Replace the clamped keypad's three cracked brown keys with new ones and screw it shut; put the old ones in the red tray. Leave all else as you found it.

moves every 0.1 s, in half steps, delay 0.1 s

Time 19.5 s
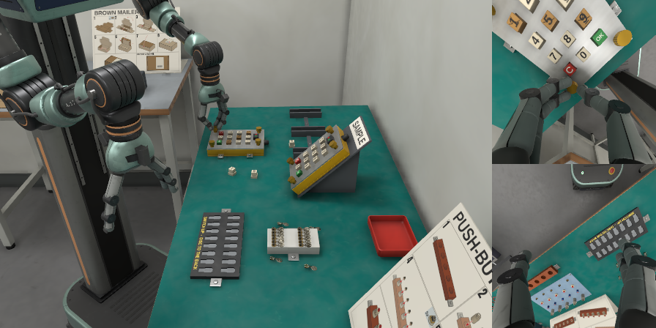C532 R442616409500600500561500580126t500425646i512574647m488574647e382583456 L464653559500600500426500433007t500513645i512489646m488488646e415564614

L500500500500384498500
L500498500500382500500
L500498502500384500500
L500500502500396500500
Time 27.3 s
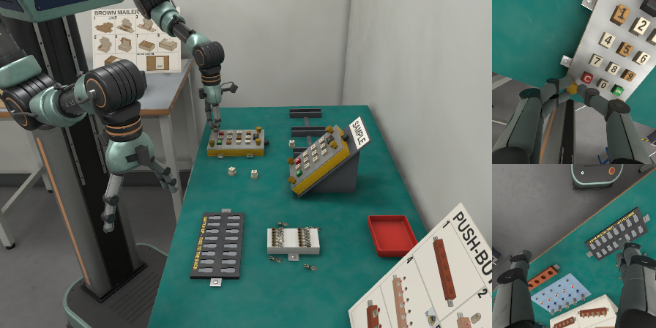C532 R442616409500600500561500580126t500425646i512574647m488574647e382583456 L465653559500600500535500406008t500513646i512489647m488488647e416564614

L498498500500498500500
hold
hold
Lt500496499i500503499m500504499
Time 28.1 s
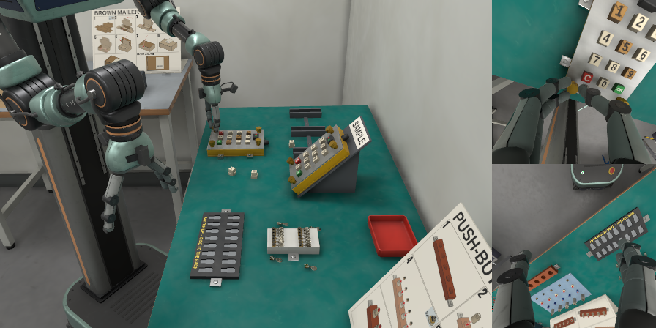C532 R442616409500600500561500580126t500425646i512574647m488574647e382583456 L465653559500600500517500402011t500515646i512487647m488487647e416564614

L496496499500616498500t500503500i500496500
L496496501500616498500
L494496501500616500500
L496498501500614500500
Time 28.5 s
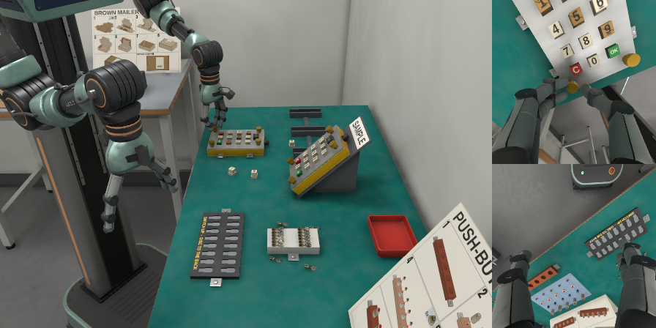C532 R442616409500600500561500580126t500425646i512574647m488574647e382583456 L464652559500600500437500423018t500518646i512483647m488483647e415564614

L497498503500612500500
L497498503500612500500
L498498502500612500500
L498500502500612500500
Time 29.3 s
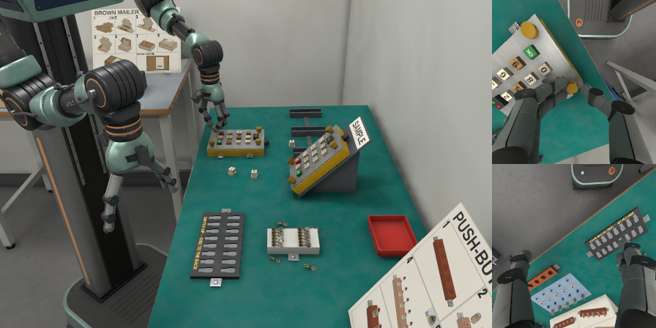C532 R442616409500600500561500580126t500425646i512574647m488574647e382583456 L464652560500600500430500572019t500518646i512483647m488482647e416563615

L500498502500612498500
L500498502500610500500
L500498500500610500500
L500498500500614500500
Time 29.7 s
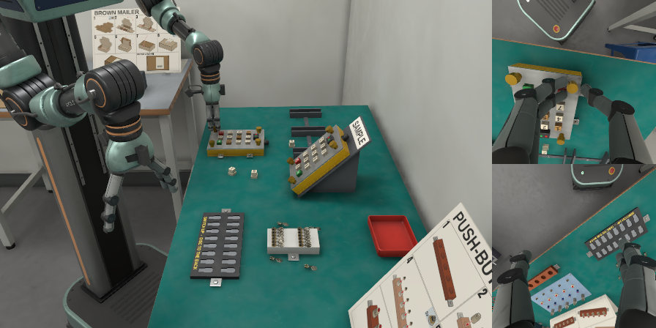C532 R442616409500600500561500580126t500425646i512574647m488574647e382583456 L465652560500600500506500600019t500518646i512483647m488482647e416563616

L500498500500612500500
L500498500502612500500
L500500498500612498500
L500500498500612500500
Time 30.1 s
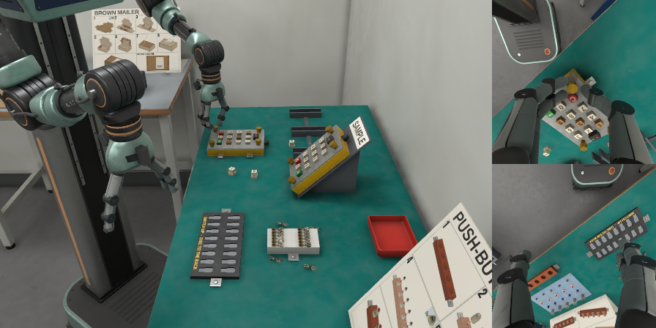C532 R442616409500600500561500580126t500425646i512574647m488574647e382583456 L465652560500600500579500561019t500518646i512483647m488482647e417563615

L498500498500610500500
L498500498500614500500
L498502498500610500500
L498502498500608498500
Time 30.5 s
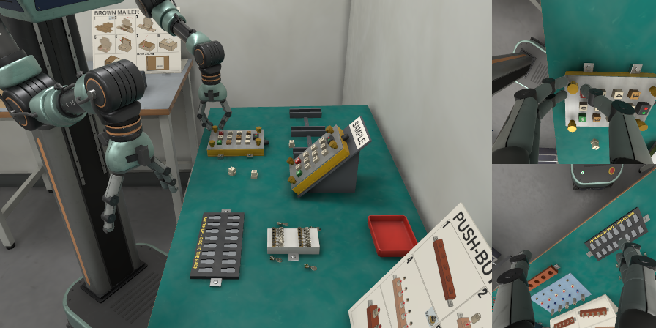C532 R442616409500600500561500580126t500425646i512574647m488574647e382583456 L465653560500600500598500482019t500518646i512483647m488482647e417564615

L498500498500574498500
L498498498500530500500
L498498498500506500500
hold
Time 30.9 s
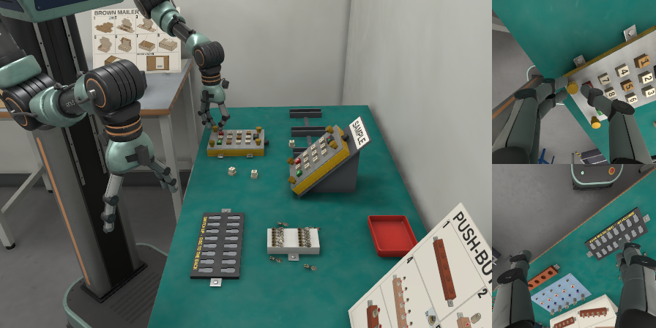C532 R442616409500600500561500580126t500425646i512574647m488574647e382583456 L465653559500600500582500442019t500518646i512483647m488482647e416564614

Lt500496500i500504500m500503500
Lt500494500i500506500m500506500
L498498502500498500500t500494500
Lt500494499i500506499m500506499
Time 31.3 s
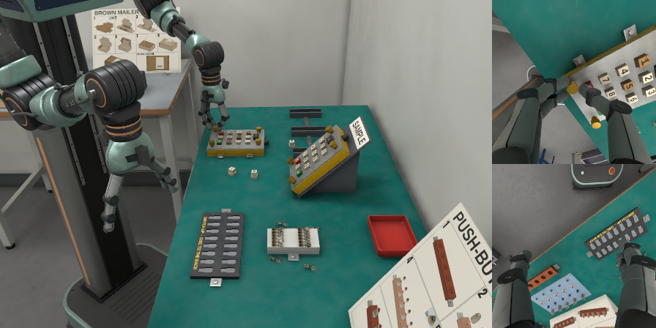C532 R442616409500600500561500580126t500425646i512574647m488574647e382583456 L465653559500600500582500442012t500515646i512486647m488486647e416564614

L498498500500498500500t500498499i500502499m500502499
L498498500500494500500t500495497i500503498m500504498
L498498500500488500500t500492497i500505498m500506498
L498498500500454500500t500489495i500507497m500508497
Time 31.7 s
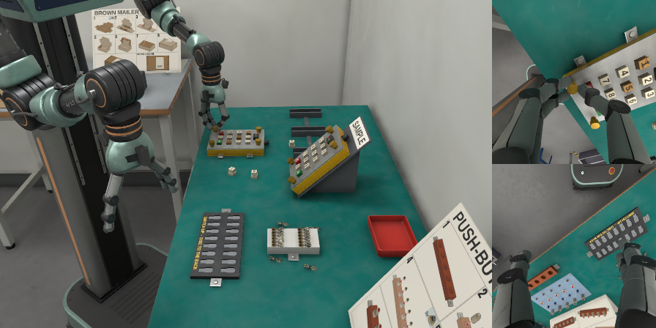C532 R442616409500600500561500580126t500425646i512574647m488574647e382583456 L465653559500600500584500445009t500514646i512488647m488487647e416564614

L498498502500416500500t500490496
L497498503500394500500
L497498503500390500500
L497498503500390500500i500506498
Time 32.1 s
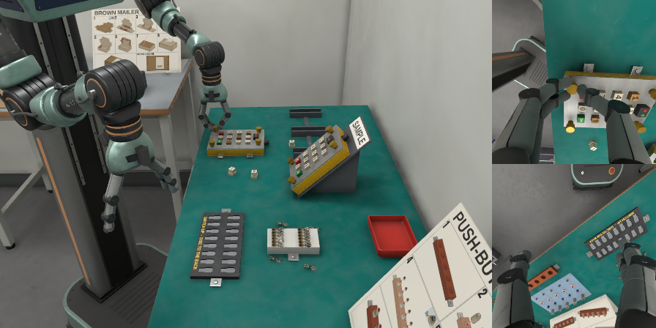C532 R442616409500600500561500580126t500425646i512574647m488574647e382583456 L465653560500600500600500505008t500513645i512489646m488488647e417564614

L497498503500388500500
L497498503500386500500
L494498501500384500500
L494498501500386500500
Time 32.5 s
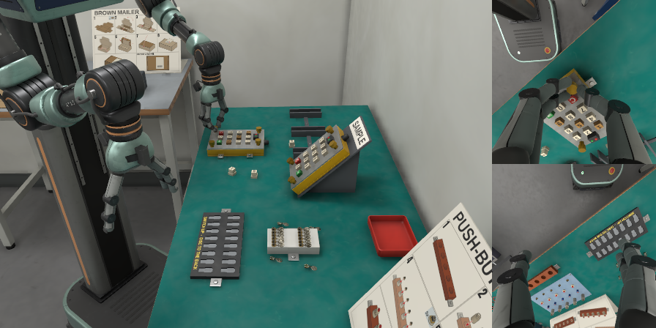C532 R442616409500600500561500580126t500425646i512574647m488574647e382583456 L465653560500600500563500578008t500513645i512488646m488488647e417563615

L494498501500382500500
L496498499500384500500
L496498499500384500500
L496498499500382500500
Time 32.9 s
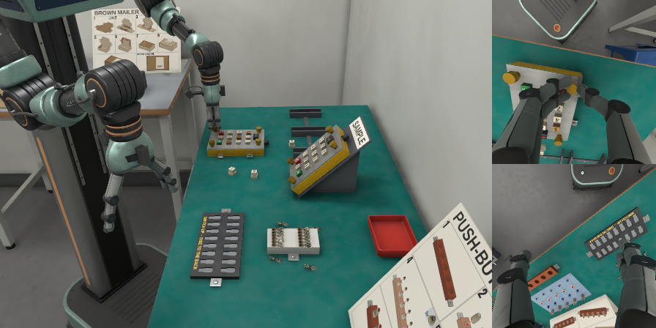C532 R442616409500600500561500580126t500425646i512574647m488574647e382583456 L464653560500600500481500598008t500513645i512489646m488488647e416563615

L496498499500384500500
L496498499500382500500
L497498497500382500500
L497498497500384500500
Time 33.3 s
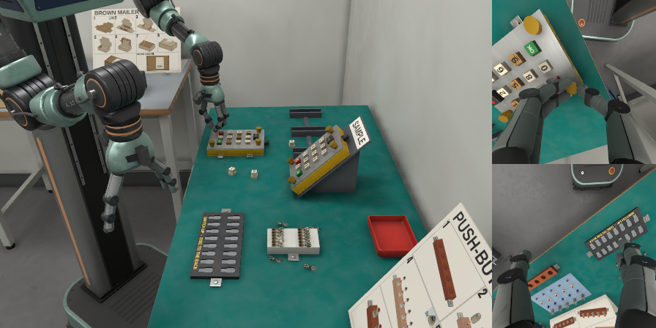C532 R442616409500600500561500580126t500425646i512574647m488574647e382583456 L464653560500600500413500549008t500513645i512489646m488488647e415563614

L498498498500380500500
L500498498500382500500
L500498498500384500500
L500498498500382498500
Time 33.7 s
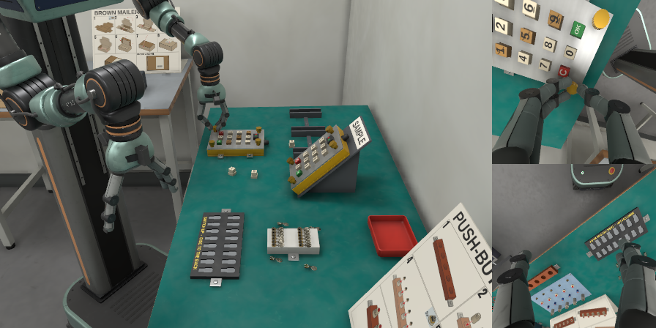C532 R442616409500600500561500580126t500425646i512574647m488574647e382583456 L464653559500600500407500464008t500513645i512489646m488488647e415564614

L500498500500384498500
L500498500500384500500
L500498500500386500500
L500498500500382500500
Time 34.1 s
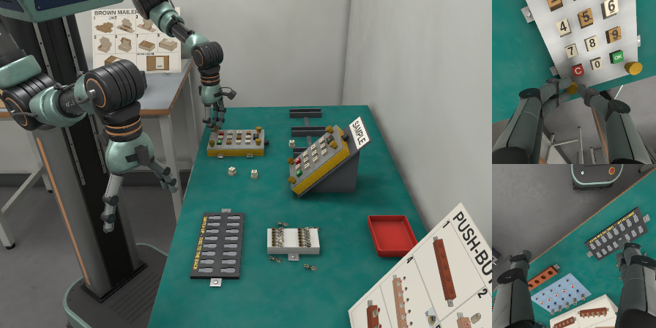C532 R442616409500600500561500580126t500425646i512574647m488574647e382583456 L465653559500600500468500405008t500513645i512489646m488488647e415564613

L500498502500384500500
L500498502500408500500
L498498500500454500500
hold
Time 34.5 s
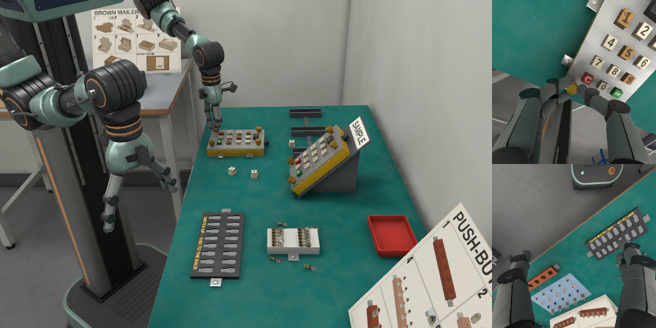C532 R442616409500600500561500580126t500425646i512574647m488574647e382583456 L465653559500600500539500408008t500513645i512489646m488488647e416564614

hold
Lt500493498i500504499m500506498
L498498500500508498500t500498499i500501499m500502499
L496496501500546498500t500501500i500499500m500499500
L496496501500588500500t500502500i500498500m500498500
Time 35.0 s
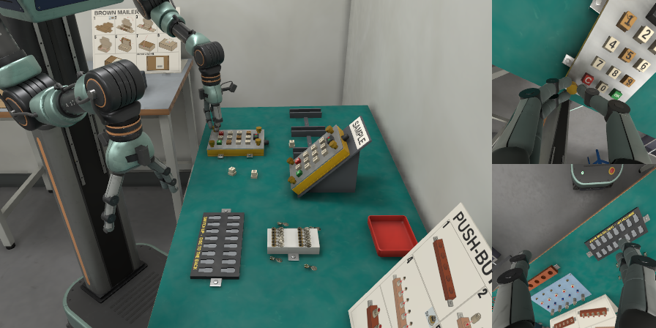C532 R442616409500600500561500580126t500425646i512574647m488574647e382583456 L465653559500600500538500408008t500513646i512488647m488487647e416564614

L496496501500608500500t500503500i500497500m500496500
L496496501500610500500t500503500i500496500m500495500
L496496501500612500500
L496496501500610500500m500498500
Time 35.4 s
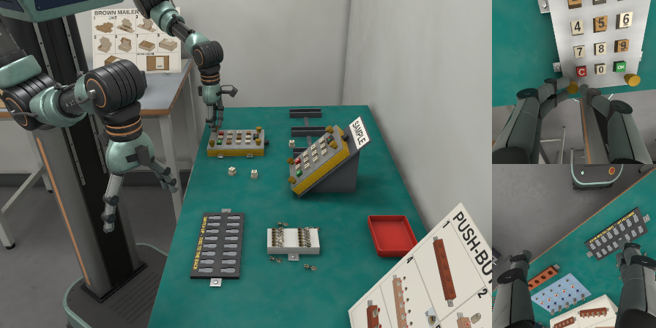C532 R442616409500600500561500580126t500425646i512574647m488574647e382583456 L465653559500600500467500406015t500516646i512485647m488484647e416564614

L496498501500610500500
L496498501500610500500
L496498501500610500500
L497498503500610500500
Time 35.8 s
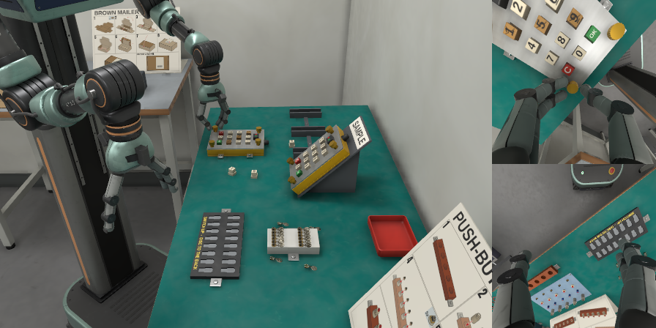C532 R442616409500600500561500580126t500425646i512574647m488574647e382583456 L464652559500600500408500460018t500518646i512483647m488482647e416564614

L497500503500610500500
L498500502500610500500
L498498502500610500500
L498498502500612500500
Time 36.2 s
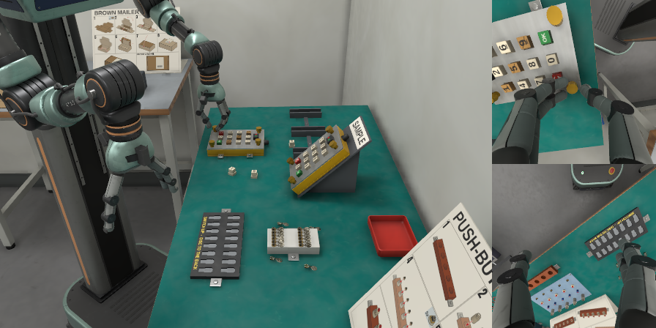C532 R442616409500600500561500580126t500425646i512574647m488574647e382583456 L464652560500600500408500540018t500518646i512483647m488482647e415563615

L500498502500610500500
L500498502500610500500
L500498502500610500500
L500498502500610500500
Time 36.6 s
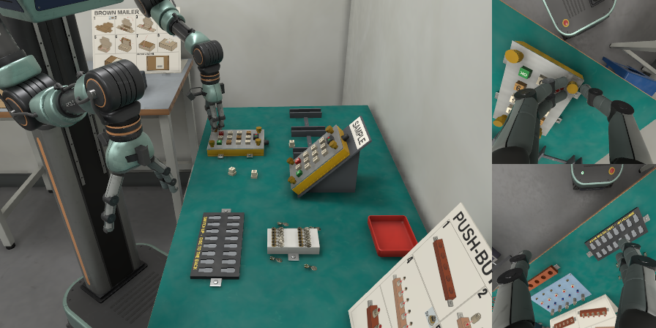C532 R442616409500600500561500580126t500425646i512574647m488574647e382583456 L464652560500600500468500595018t500518646i512483647m488482647e416563615

L500498500500612500500
L500498500500610500500
L500500500500610500500
L500500498500610500500
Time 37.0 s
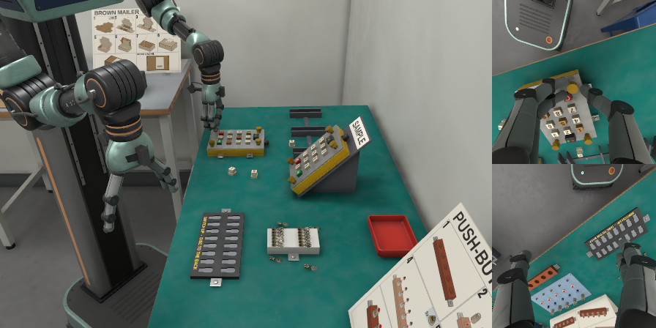C532 R442616409500600500561500580126t500425646i512574647m488574647e382583456 L465652560500600500548500588018t500518646i512483647m488482647e417563615

L500500498500608500500
L500500498500610498500
L498502498500610498500
L498502498500602500500
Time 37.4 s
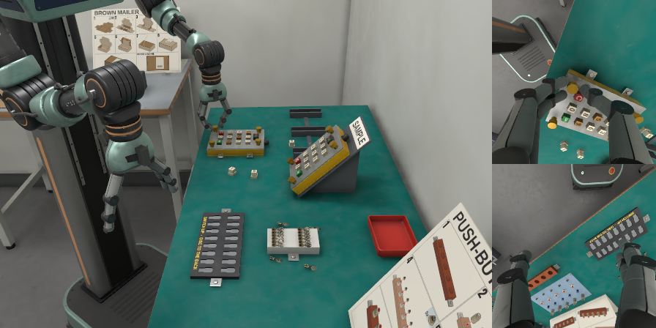C532 R442616409500600500561500580126t500425646i512574647m488574647e382583456 L465653560500600500597500524018t500518646i512483647m488482647e417564615

L498500498500564500500
hold
L498498500
L498498500500500500500
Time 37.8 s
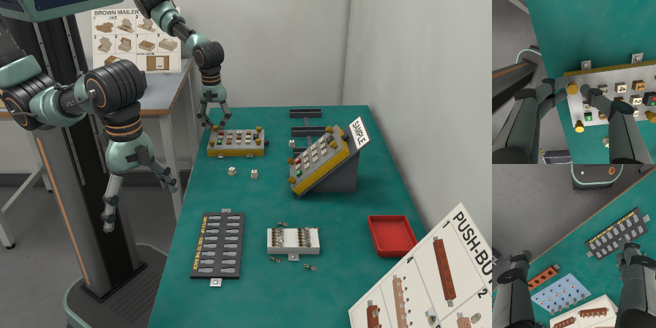C532 R442616409500600500561500580126t500425646i512574647m488574647e382583456 L465653559500600500597500476018t500518646i512483647m488482647e416564614

hold
Lt500494500i500505500m500505500
hold
L498498500500498500500t500494500i500505500m500505500
Lt500499499i500506500m500506500
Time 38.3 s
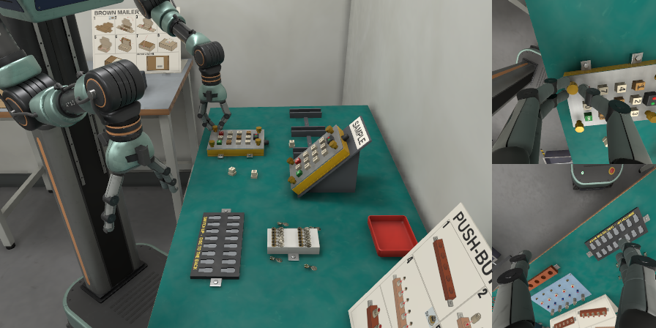C532 R442616409500600500561500580126t500425646i512574647m488574647e382583456 L465653559500600500597500476011t500514646i512486647m488486647e416564614

L498498500500496500500t500497499i500501500m500501500
L498498500500492500500t500494497i500503498m500503498
L498498500500484500500t500490496i500505497m500505497
L497500503500448500500t500489496i500507497m500507497
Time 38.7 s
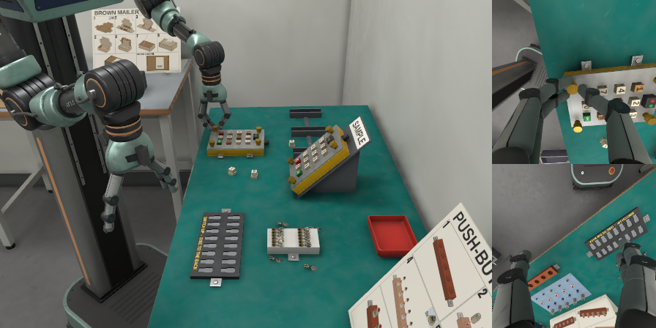C532 R442616409500600500561500580126t500425646i512574647m488574647e382583456 L465653559500600500598500481009t500514646i512488647m488487647e416564614

L497498503500408500500
L497498503500392500500i500506498
L495498503500390500500
L494498501500388500500
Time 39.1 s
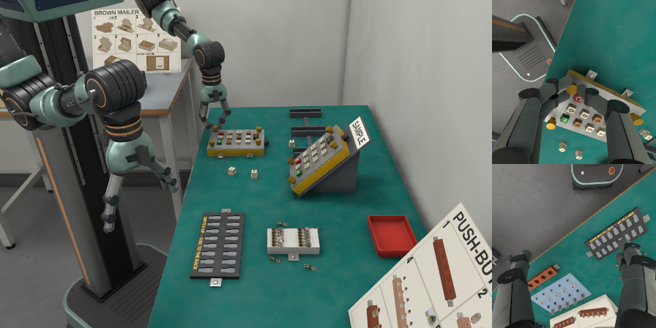C532 R442616409500600500561500580126t500425646i512574647m488574647e382583456 L465653560500600500589500546008t500512646i512488646m488487646e417564615

L494498501500388500500
L494498501500388500500
L496498499500388500500
L496498499500388500500
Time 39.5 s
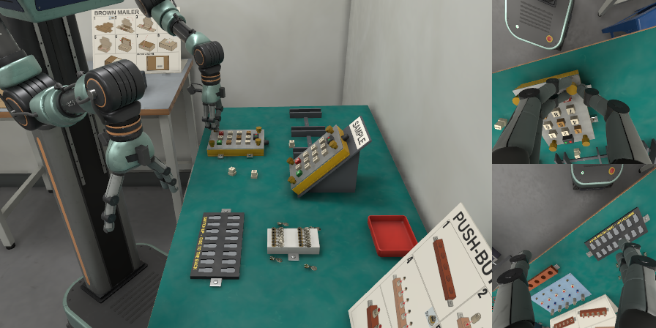C532 R442616409500600500561500580126t500425646i512574647m488574647e382583456 L465653560500600500526500597008t500512646i512488646m488487646e416563615

L496498499500388500500
L496498499500390500500
L495498497500388500500
L497498497500388500500
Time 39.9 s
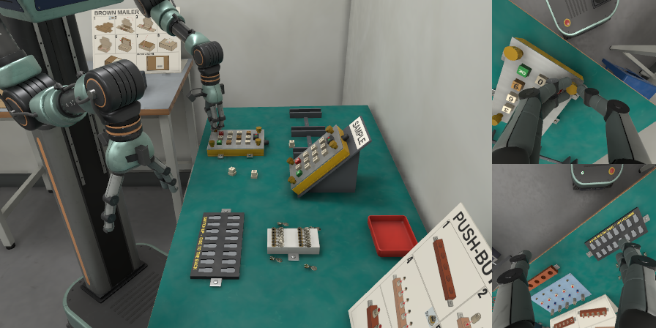C532 R442616409500600500561500580126t500425646i512574647m488574647e382583456 L464653560500600500445500584008t500512646i512488646m488487646e416563615

L497498497500386500500
L498498498500386498500
L500498498500390498500
L500498498500390500500
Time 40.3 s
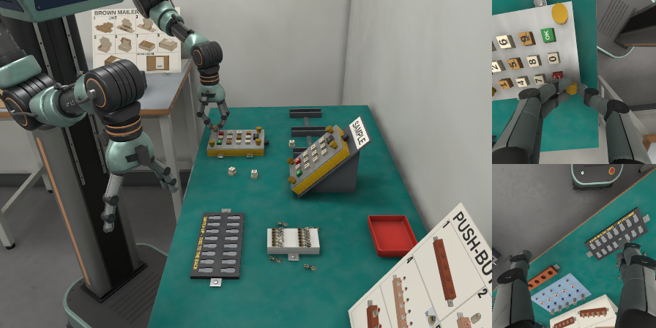C532 R442616409500600500561500580126t500425646i512574647m488574647e382583456 L464653560500600500401500514008t500512646i512488646m488487647e415564614

L500498498500386500500
L500498498500388500500
L500498500500390500500
L500496500500386500500
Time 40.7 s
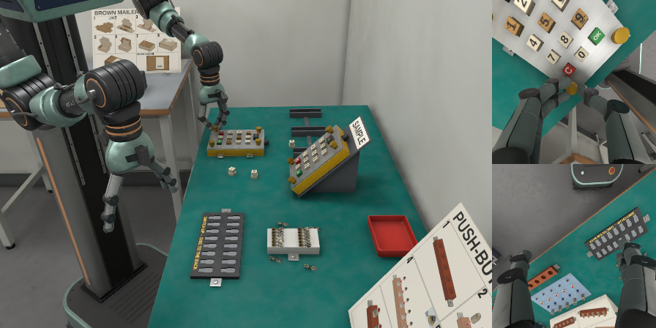C532 R442616409500600500561500580126t500425646i512574647m488574647e382583456 L464653559500600500430500428008t500512646i512488646m488487647e415564614

L500496500500386500500
L500496500500388500500
L500496502500388500500
L498496502500392500500
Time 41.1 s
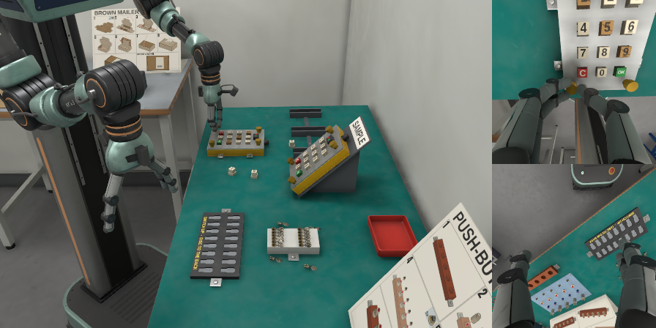C532 R442616409500600500561500580126t500425646i512574647m488574647e382583456 L465652559500600500497500400007t500512646i512488647m488487647e416564614

L498498500500426500500
L498498500500470500500
hold
hold
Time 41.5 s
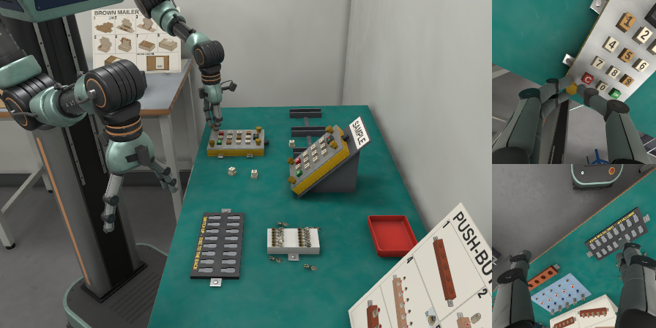C532 R442616409500600500561500580126t500425646i512574647m488574647e382583456 L465652559500600500540500409007t500512646i512488647m488487647e416564614

L498486502502504498500
L501476504502512498500
L508480508500530500500
L516490515500550500500
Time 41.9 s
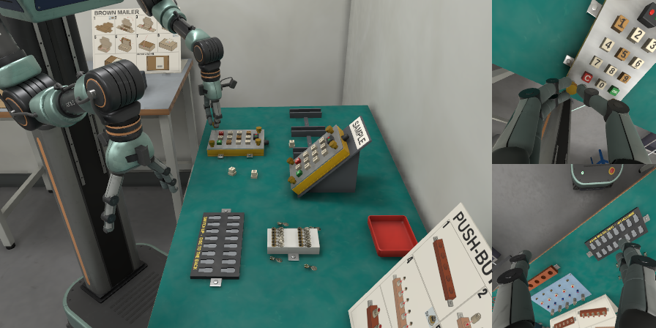C532 R442616409500600500561500580126t500425646i512574647m488574647e382583456 L465649560500600500534500406007t500512646i512488647m488487647e417562616

L523496521500570500500
L526498527500588500500
L529498530500596500500
L532498532500602500500
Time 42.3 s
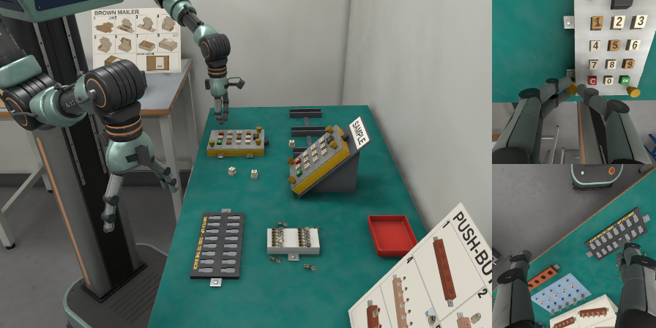C532 R442616409500600500561500580126t500425646i512574647m488574647e382583456 L471649565500600500478500402007t500512646i512488647m488487647e426557621

L533498530500604500500
L531500530500604500500
L526504527500600500500
L523510521500602500500
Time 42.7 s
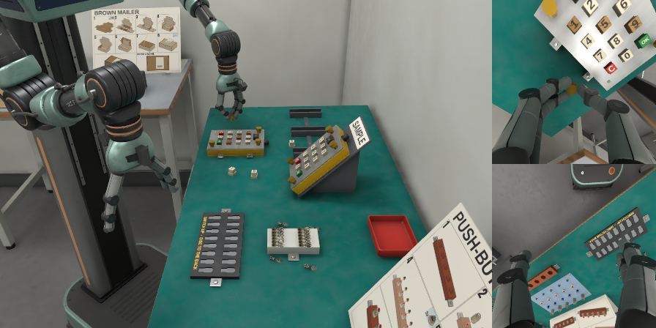C532 R442616409500600500561500580126t500425646i512574647m488574647e382583456 L478649571500600500416500445007t500512646i512488647m488487647e438550626

L513524513500598500500
L504534507500592498500
L498534502500578498500
L498530500500564500500
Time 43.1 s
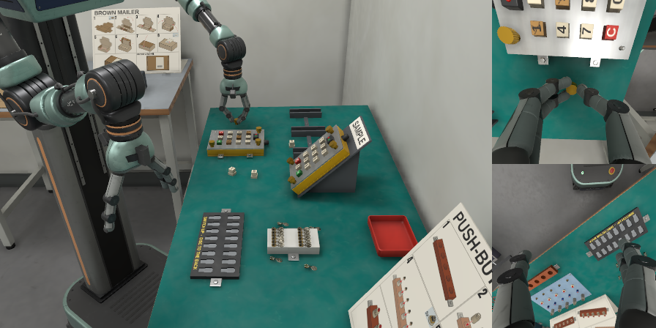C532 R442616409500600500561500580126t500425646i512574647m488574647e382583456 L481655574500600500401500513007t500512646i512488647m488487647e437552624

L498524500502542500500
L498520500500524500500
L498512500500510500500
hold
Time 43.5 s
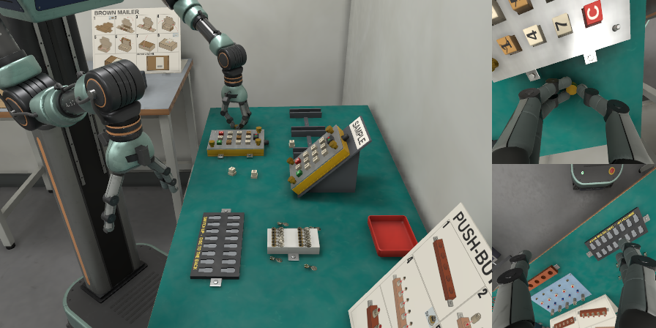C532 R442616409500600500561500580126t500425646i512574647m488574647e382583456 L481661574499600500408500540007t500512646i512488647m488487647e433558620

hold
hold
Lt500493497i500505498
Lt500497499i500502499m500502499
L498498500500502500500t500501500i500499500m500499500
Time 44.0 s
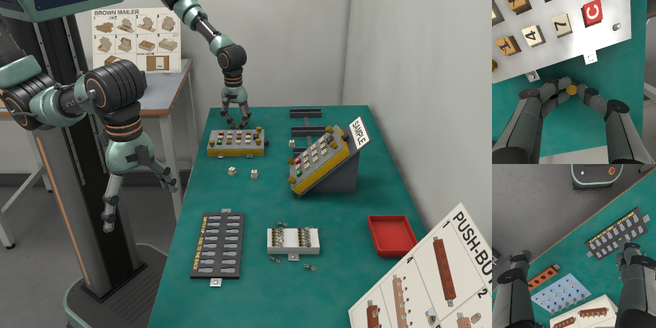C532 R442616409500600500561500580126t500425646i512574647m488574647e382583456 L481661574500600500408500540008t500512646i512488647m488487647e433559620

Lt500502500i500498500m500498500
Lt500503500i500497500m500497500
Lt500504500i500496500m500496500
Lt500506500i500494500m500494500
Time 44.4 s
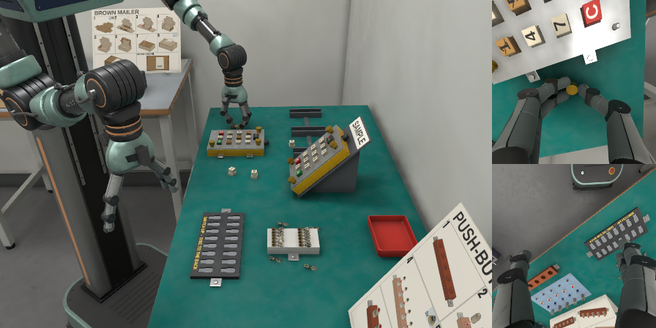C532 R442616409500600500561500580126t500425646i512574647m488574647e382583456 L481661574500600500409500541012t500515646i512486647m488485647e433559620

Lt500504500i500496500m500497500
Lm500499500
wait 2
L498496500
L498490500
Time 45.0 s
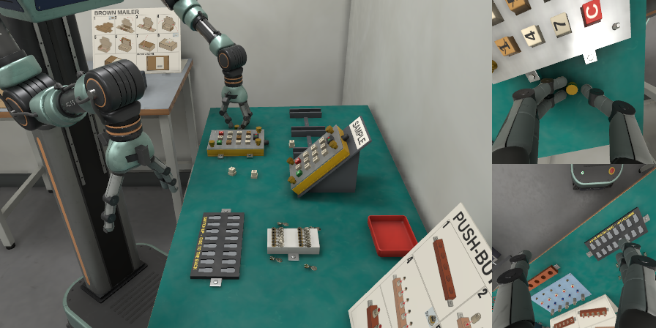C532 R442616409500600500561500580126t500425646i512574647m488574647e382583456 L481661574500600500409500541021t500520646i512481647m488481647e433559620

L498484500
L498478500
L498466498500504498500
L498456498500512500500
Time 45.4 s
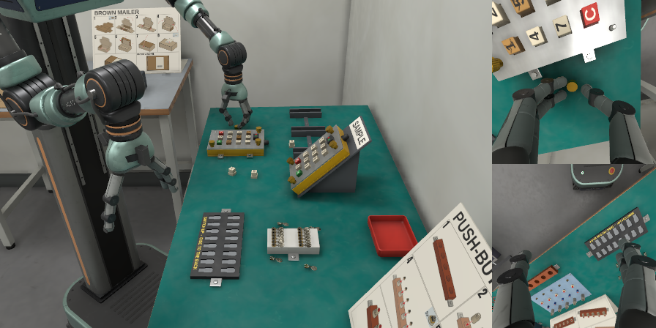C532 R442616409500600500561500580126t500425646i512574647m488574647e382583456 L481658574500600500409500541021t500520646i512481647m488481647e435556622

L500460492500528500500
L505470485500544500500
L510482473500566500500
L516490462500586500500
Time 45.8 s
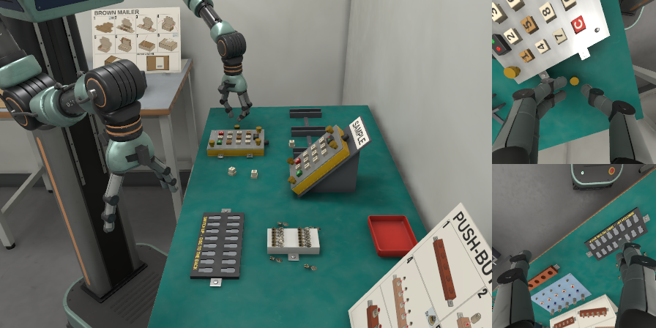C532 R442616409500600500561500580126t500425646i512574647m488574647e382583456 L482650572500600500419500558021t500520646i512481647m488481647e441550626

L517496457500596500500
L517498457502600500500
L519498457500600500500
L521498456500602500500
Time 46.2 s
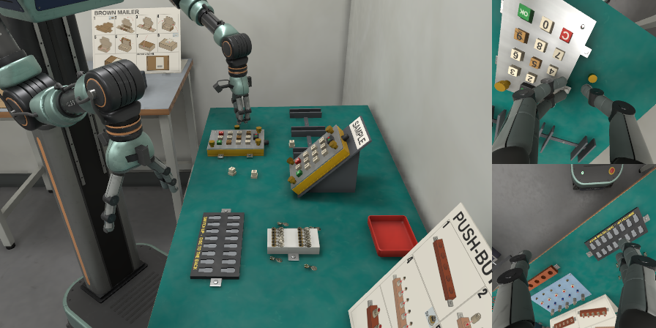C532 R442616409500600500561500580126t500425646i512574647m488574647e382583456 L486649564500600500475500597021t500520646i512481647m488481647e438559619

L519498457500602500500
L519498457500602498500
L519498457500602498500
L517498457502602500500
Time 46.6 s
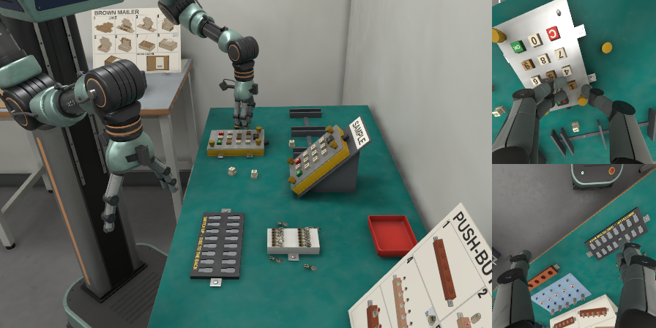C532 R442616409500600500561500580126t500425646i512574647m488574647e382583456 L492649553500600500557500582021t500520646i512481647m488481647e437571606

L519496455502604500500
L521498454500606500500
L519498457500604500500
L518498459500600500500
